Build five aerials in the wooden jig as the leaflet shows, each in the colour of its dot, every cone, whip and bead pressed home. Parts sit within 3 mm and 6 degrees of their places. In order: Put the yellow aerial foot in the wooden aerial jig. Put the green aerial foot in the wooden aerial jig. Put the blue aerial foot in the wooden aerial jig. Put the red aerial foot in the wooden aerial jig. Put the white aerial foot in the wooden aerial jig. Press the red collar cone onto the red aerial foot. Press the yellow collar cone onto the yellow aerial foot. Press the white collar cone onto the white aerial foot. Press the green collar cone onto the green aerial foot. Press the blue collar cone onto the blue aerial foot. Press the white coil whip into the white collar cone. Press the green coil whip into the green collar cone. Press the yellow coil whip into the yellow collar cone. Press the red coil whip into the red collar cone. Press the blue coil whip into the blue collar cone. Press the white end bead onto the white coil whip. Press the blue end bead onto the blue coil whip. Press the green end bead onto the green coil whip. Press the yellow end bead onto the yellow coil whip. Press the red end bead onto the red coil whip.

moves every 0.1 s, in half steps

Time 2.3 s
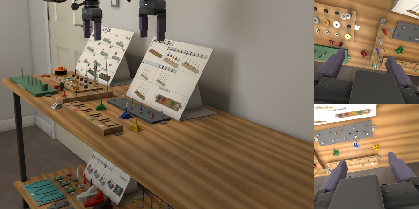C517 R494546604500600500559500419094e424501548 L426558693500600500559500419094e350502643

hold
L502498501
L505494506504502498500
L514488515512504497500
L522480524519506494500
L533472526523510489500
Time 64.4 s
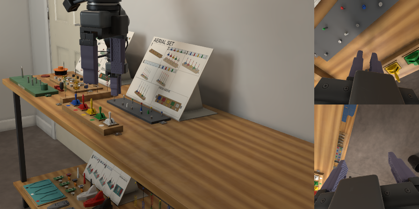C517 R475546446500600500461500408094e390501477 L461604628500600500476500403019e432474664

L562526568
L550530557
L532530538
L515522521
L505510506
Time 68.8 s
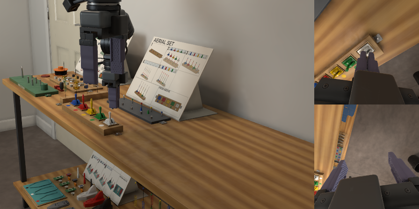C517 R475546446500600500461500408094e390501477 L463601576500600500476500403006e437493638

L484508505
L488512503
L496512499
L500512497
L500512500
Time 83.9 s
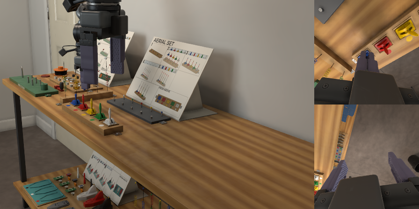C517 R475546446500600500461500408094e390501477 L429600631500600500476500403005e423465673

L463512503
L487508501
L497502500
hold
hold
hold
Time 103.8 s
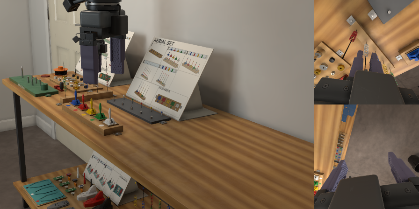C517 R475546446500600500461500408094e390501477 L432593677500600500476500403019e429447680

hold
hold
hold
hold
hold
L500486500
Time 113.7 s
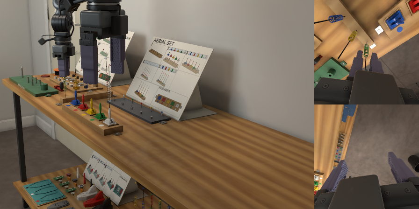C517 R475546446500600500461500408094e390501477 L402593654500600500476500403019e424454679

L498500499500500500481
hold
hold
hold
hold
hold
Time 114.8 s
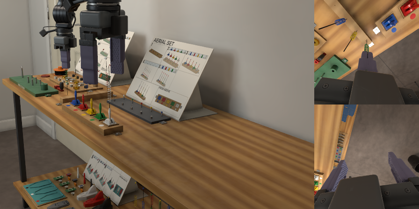C517 R475546446500600500461500408094e390501477 L407583652500600500476500403000e429446680

L576464447
L580468437
L579472432
L579476426
L577478422
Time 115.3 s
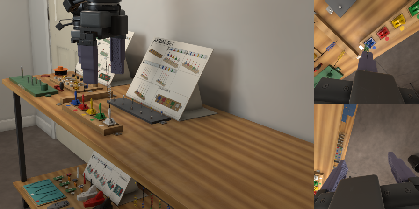C517 R475546446500600500461500408094e390501477 L428575634500600500476500403000e437441679

L572480419
L568482416
L565484411
L559486409e515564469
L556488407
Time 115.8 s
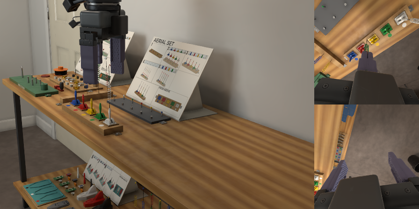C517 R475546446500600500461500408094e390501477 L444570612500600500476500403000e440453674

L552492404
L544498406
L531506424
L519512447
L508510476
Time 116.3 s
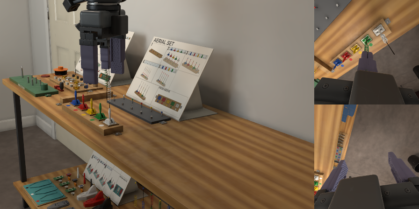C517 R475546446500600500461500408094e390501477 L455571589500600500476500403000e443473660

L502504494
hold
hold
hold
L481502506
L464502508
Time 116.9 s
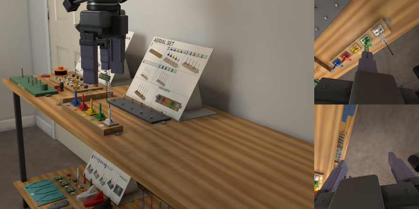C517 R475546446500600500461500408094e390501477 L454571590500600500476500403000e443473660

L468502506
L482504504
L493508502
L496512502
L500512500
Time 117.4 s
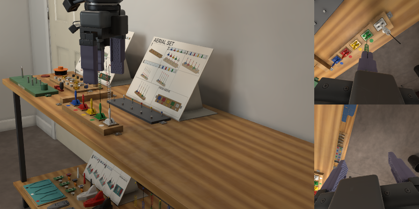C517 R475546446500600500461500408094e390501477 L449573591500600500476500403000e441473661

L500512500
hold
L500502500
hold
hold
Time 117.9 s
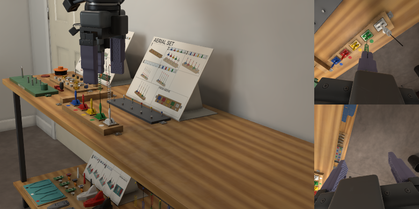C517 R475546446500600500461500408094e390501477 L449575591500600500476500403000e440473661

L500514500
L500528500
L498530499
L500522500
L502518501
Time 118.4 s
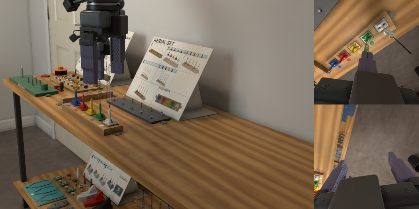C517 R475546446500600500461500408094e390501477 L449580591500600500476500403000e439476660

L502516501
L500516500
hold
L496502502
L496494502
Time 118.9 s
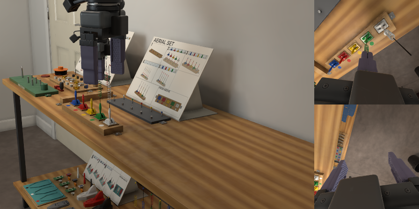C517 R475546446500600500461500408094e390501477 L449580591500600500476500403000e439476660

L497492500
hold
hold
hold
L500504500
L500508500
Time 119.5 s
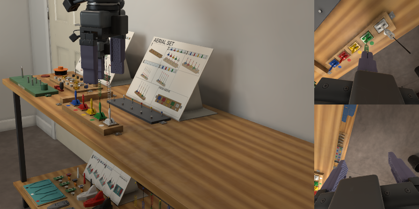C517 R475546446500600500461500408094e390501477 L449580591500600500476500403000e439475660

L500508500
hold
hold
L497510500
L497516500
L497518500
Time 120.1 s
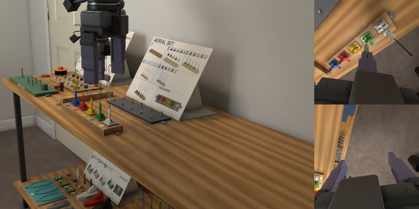C517 R475546446500600500461500408094e390501477 L449581591500600500476500403001e439476659

L497514500
L497502500
L497490500
L497488500
hold
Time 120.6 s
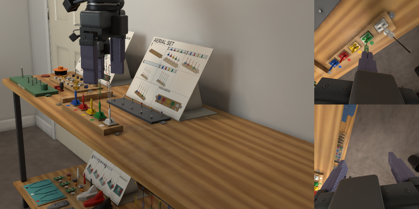C517 R475546446500600500461500408094e390501477 L449579591500600500476500403000e439475660

hold
hold
L500506500
L500510500
hold
hold
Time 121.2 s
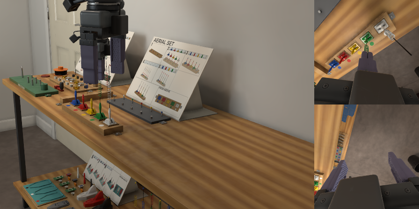C517 R475546446500600500461500408094e390501477 L449581591501600500476500403000e439476660

hold
L497494500
L497488500
L500486500
L503488500
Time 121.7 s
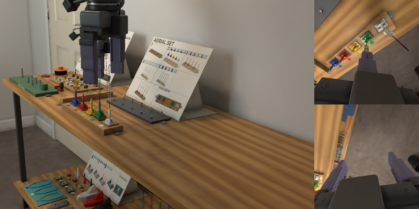C517 R475546446500600500461500408094e390501477 L449579591500600500476500403000e439475660

L501492498
hold
hold
hold
L503504500
L506508499500500503500
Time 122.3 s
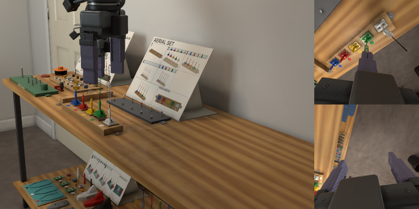C517 R475546446500600500461500408094e390501477 L449578591500600500476500403000e439475660

hold
L503504500
L500506500
L500508500
L500508500
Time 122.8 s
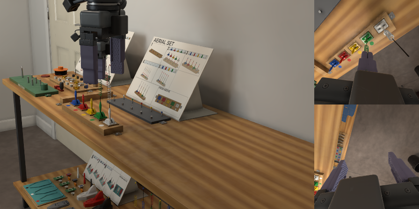C517 R475546446500600500461500408094e390501477 L450580591499600500476500403000e440476659

L500508500
hold
L500502500
hold
hold
L500500500500498500519
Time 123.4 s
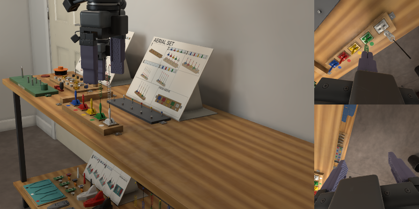C517 R475546446500600500461500408094e390501477 L450581591499600500476500403000e439476659

hold
L500500500500500500500
hold
hold
hold
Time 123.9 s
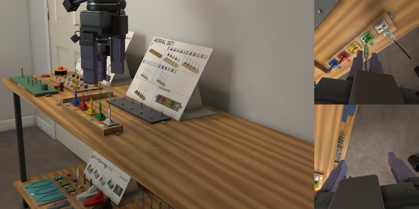C517 R475546446500600500461500408094e390501477 L450581591499600500477500403019e439476659

L486498505
L468494514500500497500e496482519
L444492529
L425488545
L417486556
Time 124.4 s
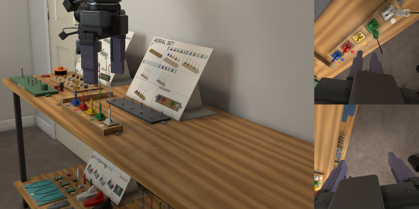C517 R475546446500600500461500408094e390501477 L436579598500600500477500403019e437470665

L418486564
L425486572
L433488578
L442488584
L450488590
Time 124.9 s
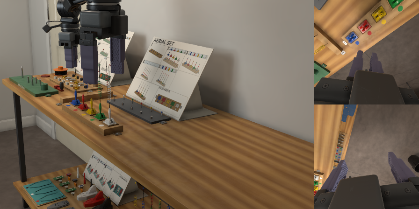C517 R475546446500600500461500408094e390501477 L417575619500600500477500403019e433454676

L458490595
L465492598
L477492600
L487494602
L496498604
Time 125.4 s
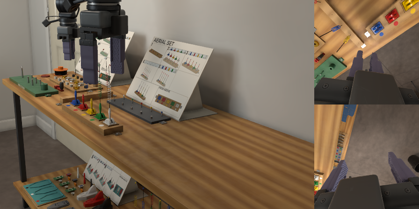C517 R475546446500600500461500408094e390501477 L411573647500600500477500403019e435439680

L504504600
L507516579
L507534548
L503552520
L502566504
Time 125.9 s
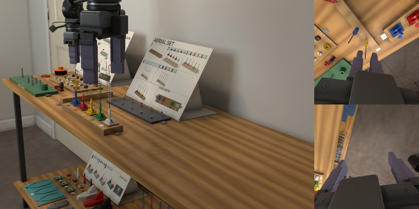C517 R475546446500600500461500408094e390501477 L412580662500600500477500403019e434440680

L500566500
L501556498
L500538500
L500516500
hold
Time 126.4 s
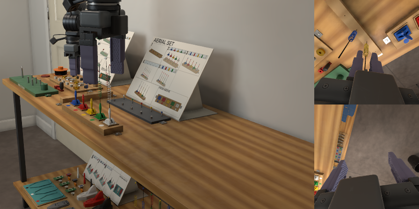C517 R475546446500600500461500408094e390501477 L412593662500600500477500403019e429450679

hold
L500500500500502500481
hold
L500500500500500500500
hold
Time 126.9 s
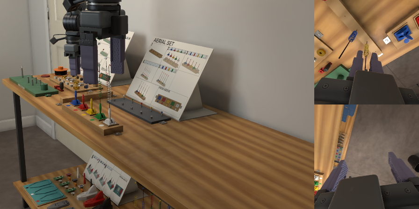C517 R475546446500600500461500408094e390501477 L412593662500600500476500403018e429450679

hold
hold
hold
hold
L500486500
L500460500
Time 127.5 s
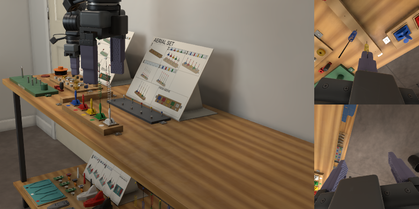C517 R475546446500600500461500408094e390501477 L412592662500600500476500403000e430449679

L508446489
L520448465
L534456440
L541462423
L546468417
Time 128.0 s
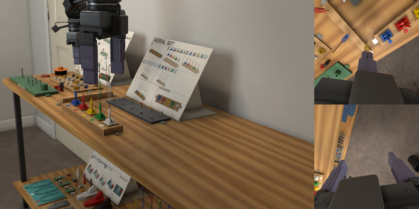C517 R475546446500600500461500408094e390501477 L419578650500600500476500403000e436440680

L548472414
L549474412
L549478412
L549480412
L549482412
